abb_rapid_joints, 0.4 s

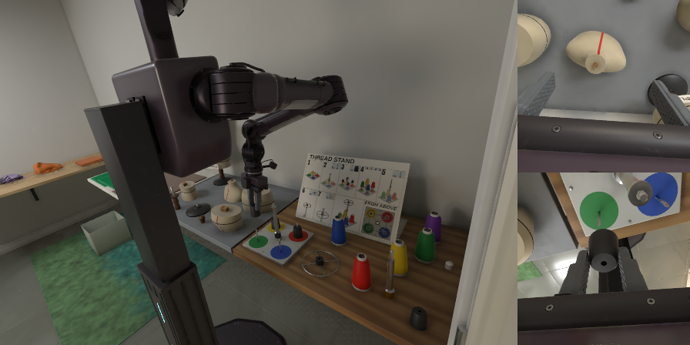R joints 81 16 -113 115 -68 -10 17, 257 -17 182, -16 2 -99, -17 -99 1, 33. L joints 119 70 -132 98 -74 7 115, 446 424 291, 0 0 -100, 0 100 0, 110. Torso joints 869. Base. Camera -304 -656 645, 64 67 -37, 68 -72 -14
T_ROB_R: MoveAbsJ [81.3,15.5,-113.0,115.5,-67.7,-9.7,17.4], vmax, fine, tool0;
T_ROB_R: g_MoveTo 32.7;
T_ROB_L: MoveAbsJ [118.9,70.2,-132.4,98.1,-73.8,7.1,115.4], vmax, fine, tool0;
T_ROB_L: g_MoveTo 110.0;
Set_torso [868.8];
Set_base [0.0,0.0,0.0];

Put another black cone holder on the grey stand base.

T_ROB_R: MoveAbsJ [74.2,13.3,-116.9,107.8,-62.0,-15.2,15.6], vmax, fine, tool0;
T_ROB_R: g_MoveTo 25.8;
Set_base [0.2,0.1,0.0];
